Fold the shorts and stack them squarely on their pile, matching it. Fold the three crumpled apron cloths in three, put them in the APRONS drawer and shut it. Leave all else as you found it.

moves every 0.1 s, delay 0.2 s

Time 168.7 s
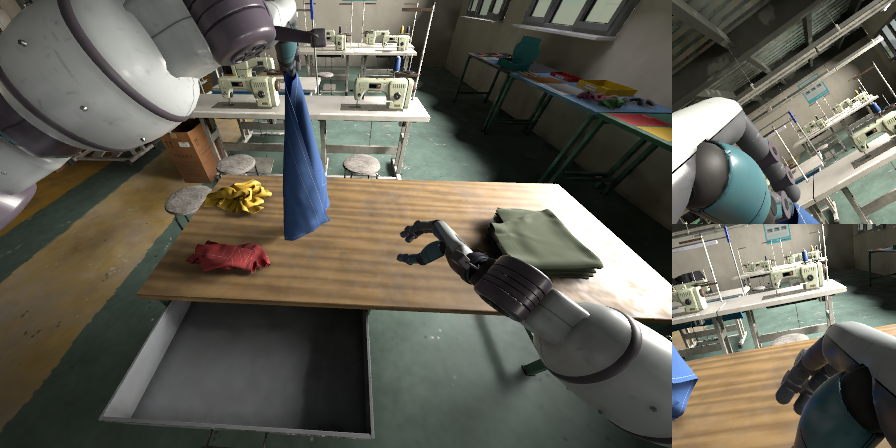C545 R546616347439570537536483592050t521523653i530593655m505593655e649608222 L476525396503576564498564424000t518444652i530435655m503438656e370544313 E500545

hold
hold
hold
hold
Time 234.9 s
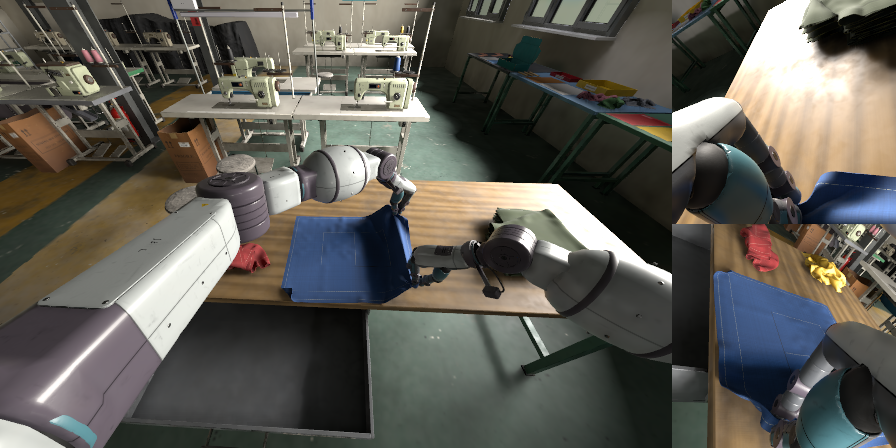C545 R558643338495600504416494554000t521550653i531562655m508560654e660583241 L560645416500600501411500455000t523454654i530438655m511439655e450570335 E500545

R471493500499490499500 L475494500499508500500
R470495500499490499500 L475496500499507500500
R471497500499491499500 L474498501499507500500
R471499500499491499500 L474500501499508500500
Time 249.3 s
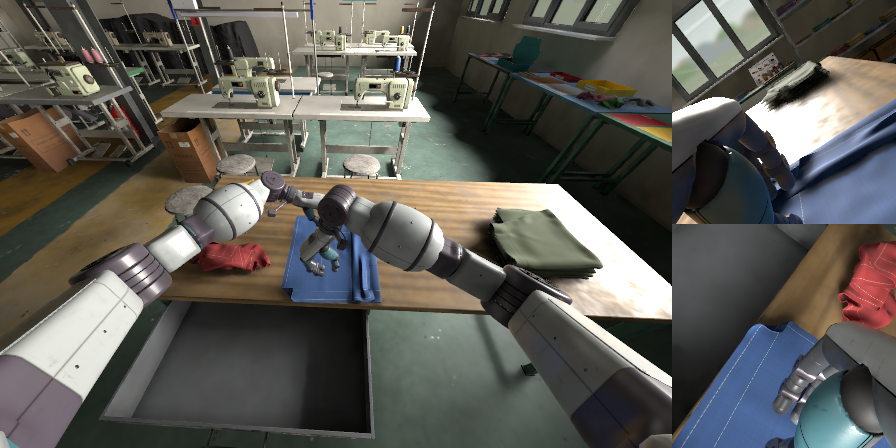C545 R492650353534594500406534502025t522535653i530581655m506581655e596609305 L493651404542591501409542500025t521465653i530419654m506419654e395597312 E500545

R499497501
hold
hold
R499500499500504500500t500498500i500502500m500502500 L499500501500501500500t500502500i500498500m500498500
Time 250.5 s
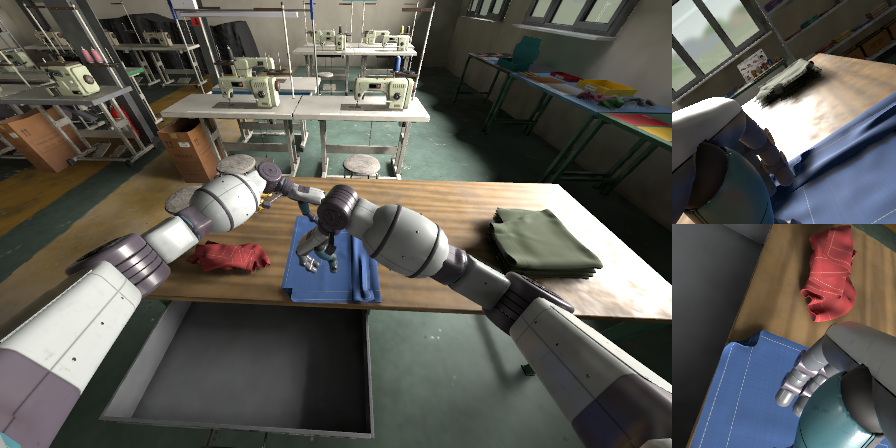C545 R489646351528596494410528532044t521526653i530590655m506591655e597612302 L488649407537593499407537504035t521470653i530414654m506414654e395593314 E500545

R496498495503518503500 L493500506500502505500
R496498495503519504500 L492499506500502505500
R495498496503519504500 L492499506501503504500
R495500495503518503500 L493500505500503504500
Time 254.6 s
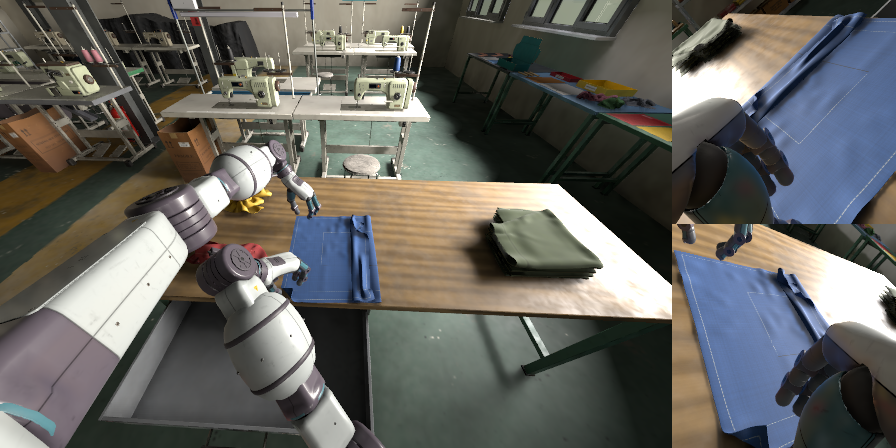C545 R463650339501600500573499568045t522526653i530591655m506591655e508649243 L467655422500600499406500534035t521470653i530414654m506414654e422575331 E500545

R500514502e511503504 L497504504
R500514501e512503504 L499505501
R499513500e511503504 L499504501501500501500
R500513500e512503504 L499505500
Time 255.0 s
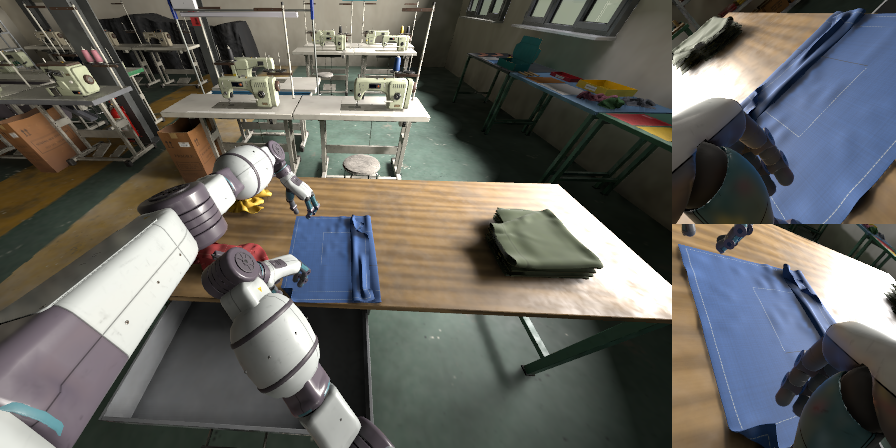C545 R463655340500600500573500568045t522526653i530591655m506591655e512650244 L465657424500600499406501534035t521470653i530414654m506414654e427574332 E500545

R500511500e511503505 L500505500
R500506500e509501506 L500502500
Re506501504 L500502500
R501501500
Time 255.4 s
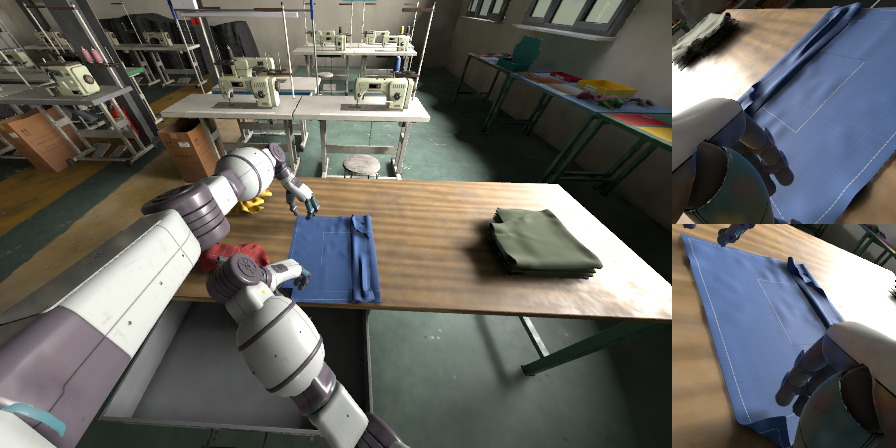C545 R462659340500600500573500569045t522526653i530591655m506591655e517651246 L465659424500600500406500534035t521470653i530414654m506414654e428575332 E500545

L500500500
hold
hold
hold
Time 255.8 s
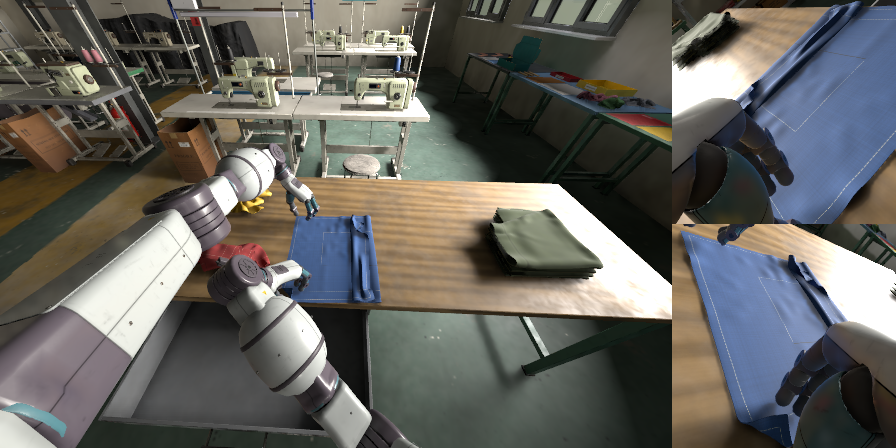C545 R463660340500600500573500568045t522526653i530591655m506591655e519651247 L465659424500600500406500534035t521470653i530414654m506414654e428575332 E500545

R499501500t500504500i500496500m500496500
R499502500t500505500i500495500m500495500e503500502
Rt500505500i500495500m500495500
Rt500504500i500495500m500495500
Rt500503500i500495500m500495500
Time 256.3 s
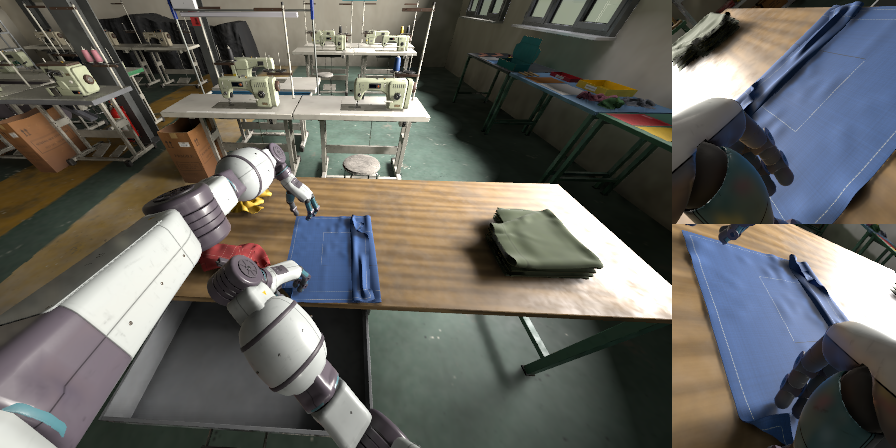C545 R462661340500600500573500569037t522529653i530587655m506587655e519651247 L465659424500600500406500534035t521470653i530414654m506414654e428575332 E500545

Rt500503500i500495500m500495500
Rt500504500i500495500m500494500
Ri500495500m500494500
Rt499504500i500495500m500494500
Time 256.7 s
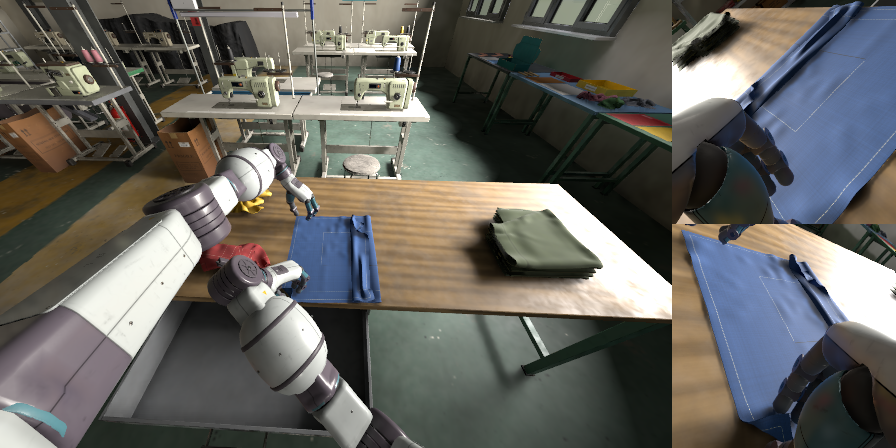C545 R462661340500600500573500569027t522533653i530581655m506581655e519651248 L465659424500600500406500534035t521470653i530414654m506414654e428575332 E500545

Rt499504500i500495500m500494500
Rt500504500i500495500m500494500
Rt500504500i500494500m500494500
Rt500504500i500494500m500494500
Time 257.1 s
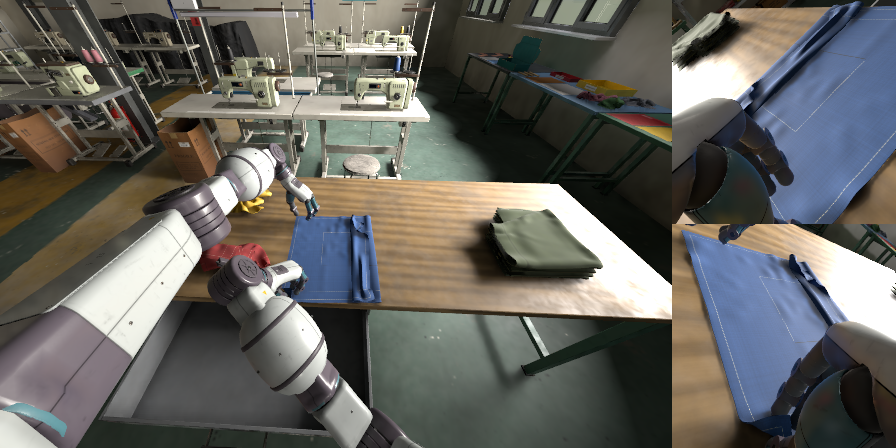C545 R462661340500600500573500569016t521538653i530574655m506573655e519651248 L465659424500600500406500534035t521470653i530414654m506414654e428575332 E500545

Rt500504500i500494500m500494500
Rt500505500i500494500m500494500
Rt500505500i500494499m500494499
Rt500505500i500494499
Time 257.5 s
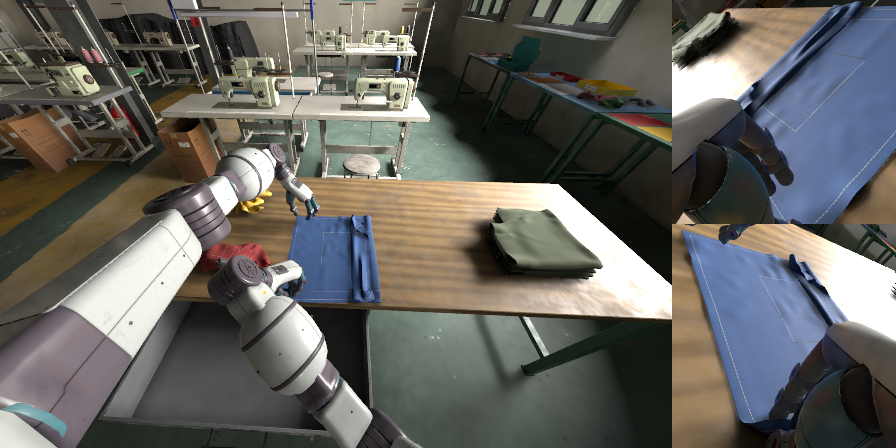C545 R462661340500600500573500569004t521542653i530567655m506566655e519651248 L465659424500600500406500534035t521470653i530414654m506414654e428575332 E500545

Rt500505500
Rt500507500
Rt501515495i499490496m500494497
Rt503529488i499480491m501489495
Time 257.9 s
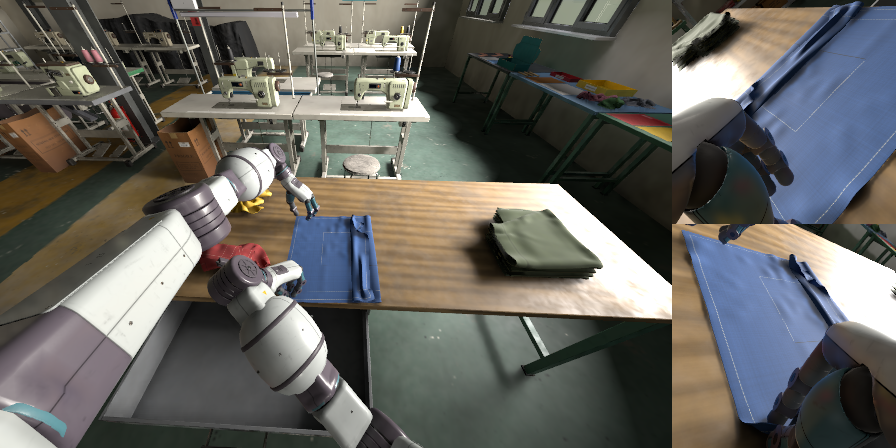C545 R462661340500600500573500569000t521545654i530564655m506563655e519651248 L465659424500600500406500534035t521470653i530414654m506414654e428575332 E500545

Rt505540481i498472487m501485492 L500503500
L500506500
L500509500
Rm496488493 L500509501
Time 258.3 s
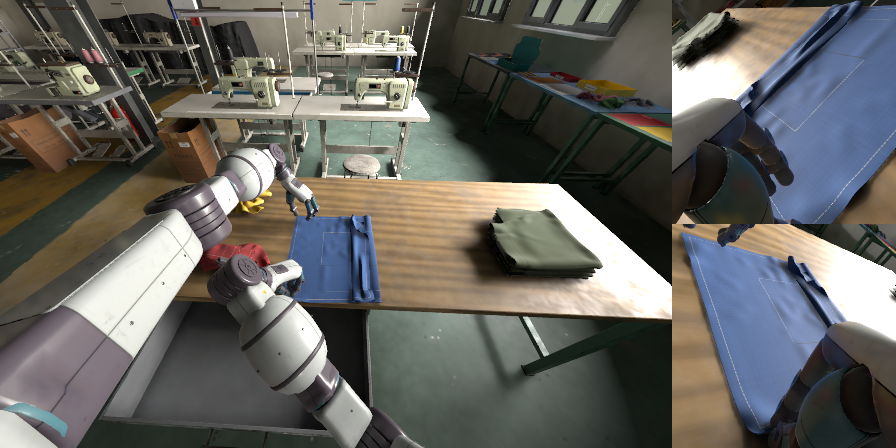C545 R462661340501600500573500569000t522548653i529561654m511560654e519651248 L465660424500600500406500534035t521470653i530414654m506414654e429575333 E500545

L500506501
L500505500
L500504500500500500500
L500504500
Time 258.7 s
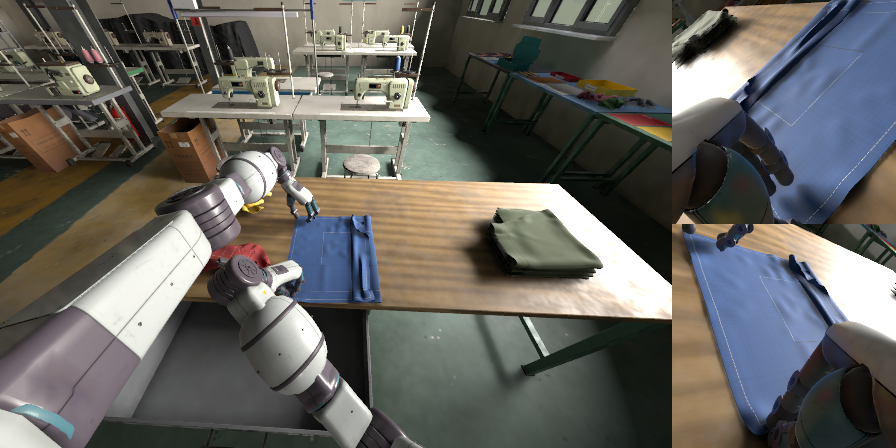C545 R462661340500600500573500569000t522548653i530561654m508560654e519651248 L465663424500600500406500534035t521470653i530414654m506414654e433576333 E500545

L500503501
L500504501
hold
L500504500
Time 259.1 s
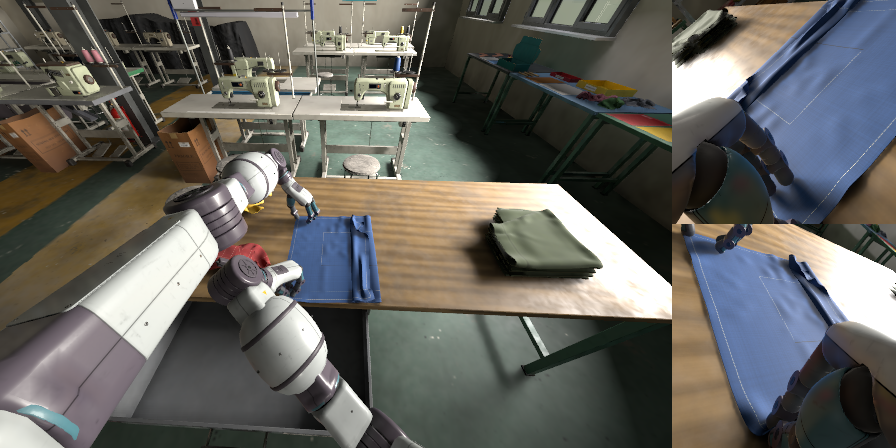C545 R462661340500600500573500569000t522548653i530561654m508560654e519651248 L465664424500600500406500534035t521470653i530414654m506414654e436576333 E500545

Lm500499501
Li500499501
hold
hold
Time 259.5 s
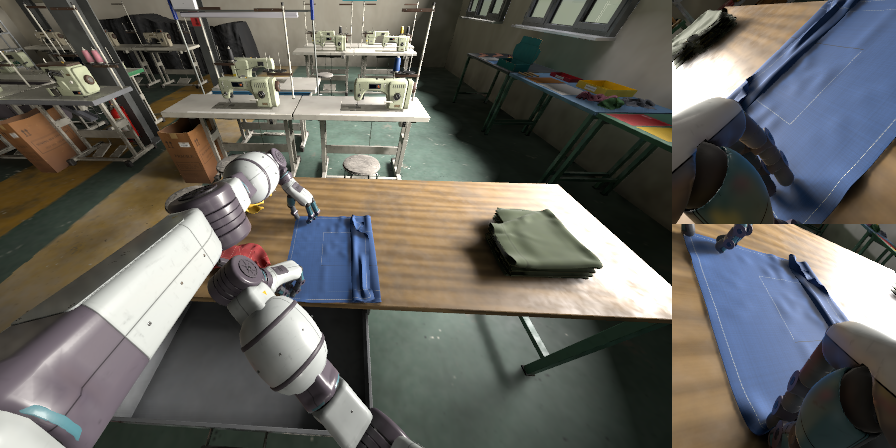C545 R462661340500600500573500569000t522548653i530561654m508560654e519651248 L465664424500600500406500534035t522470653i530415654m506415654e438575334 E500545

hold
Lt500497500i500503500m500503500
Lt500495500i500505500m500505500
Li500505500m500505500
Lt500496500i500506500m500505500
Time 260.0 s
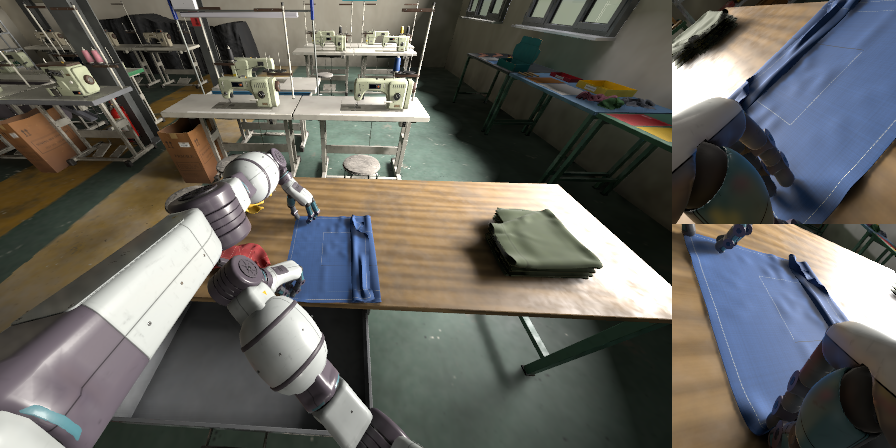C545 R462661340500600500573500569000t522548653i530561654m508560654e519651248 L465664424500600500406500534033t522469653i530416655m506416654e438575334 E500545

Lt500496500i500506500m500505500
Lt500496500i500506500m500505500
Lt500496500i500506500m500505500
L498504501t500496500i500506500m500505500
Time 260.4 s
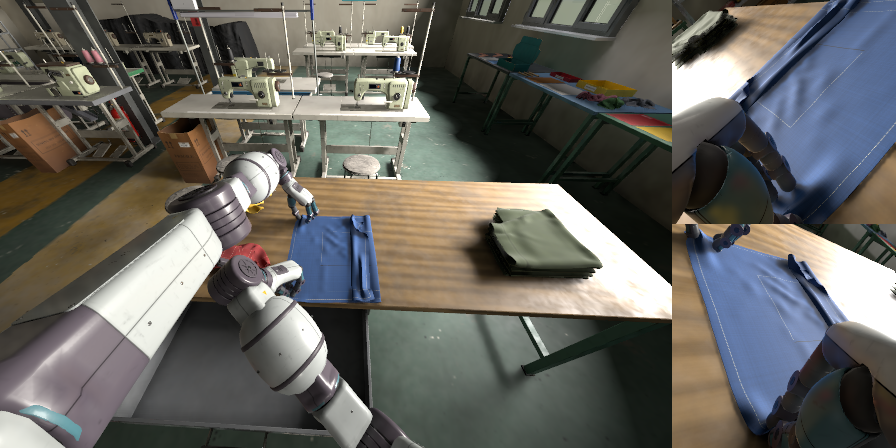C545 R462661340500600500573500569000t522548653i530561654m508560654e519651248 L466664424500600500406500534021t522464653i530422655m506422655e438575334 E500545

Lt500496500i500506500m500505500
Lt500496500i500507500m500505500
L499504500t499496500i500507499m500505500
Lt499495500i500508499m500505500
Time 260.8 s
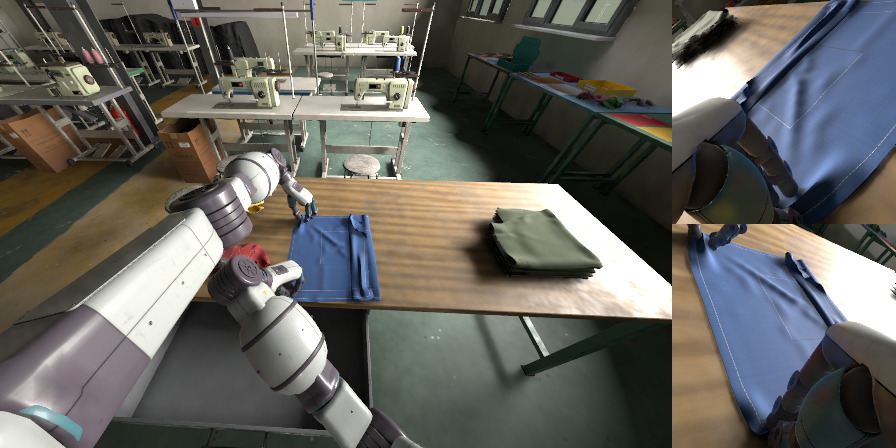C545 R462661340500600500573500569000t522548653i530561654m508560654e519651248 L465664424500600500406500534010t522459653i530429655m506428655e439575334 E500545

Lt500495500i500507499m500506500
Lt500495500m500505500
Lt500494500m500505500
L499505500t500493498i500505498m500502499
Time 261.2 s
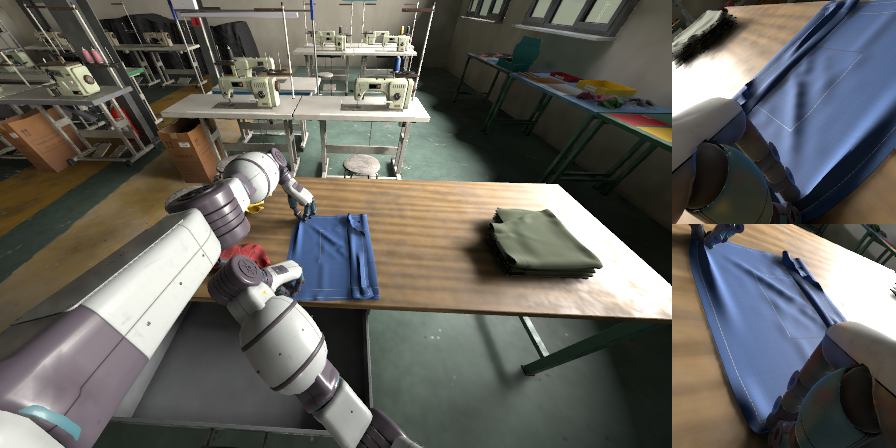C545 R462661340500600500573500569000t522548653i530561654m508560654e519651248 L466664424500600500406500534000t521455654i530435655m506435655e438576334 E500545

Lt502479492i499515494m501507496
L499505500t504466485i498525489m501512493
L499504500t504461482i498528487m501513493
Lt504461482
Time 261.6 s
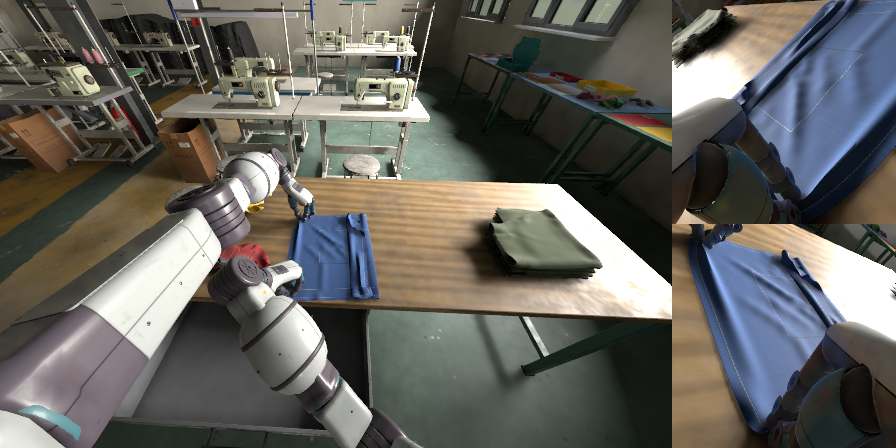C545 R462661340500600500573500569000t522548653i530561654m508560654e519651248 L465664424500600500406500534000t522454654i530436655m506440653e438575334 E500545

Lm501508496
hold
Li498528487m502508496
Lt505460482
hold
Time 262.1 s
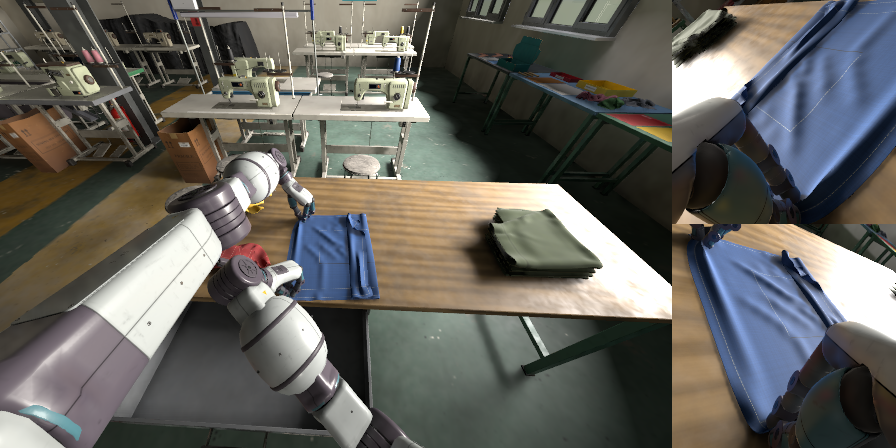C545 R462661340500600500573500569000t522548653i530561654m508560654e519651248 L465664424500600500406500534000t522454654i530436655m505443652e438575334 E500545

hold
L499505499
hold
hold
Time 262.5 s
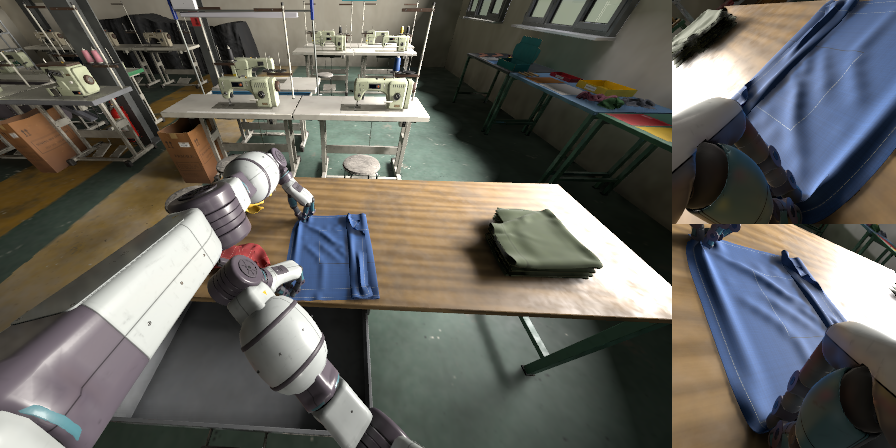C545 R462661340500600500573500569000t522548653i530561654m508560654e519651248 L465664424500600500406500534000t523454654i531436655m508442653e438575334 E500545

L499504500
hold
hold
hold
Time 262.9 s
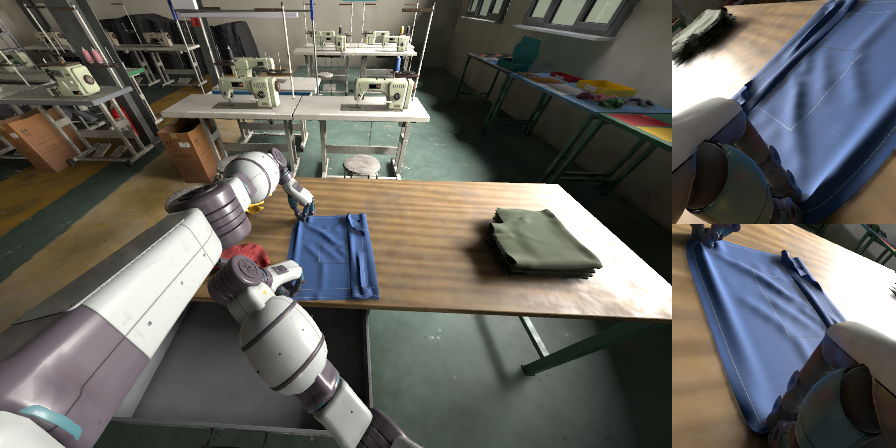C545 R462661340500600500573500569000t522548653i530561654m508560654e519651248 L465664424500600500406500534000t523454654i531436655m508442653e438575334 E500545

L499505499
hold
hold
R502494501500498500500 L500498499
R504488501500497500500e499500500 L502492498
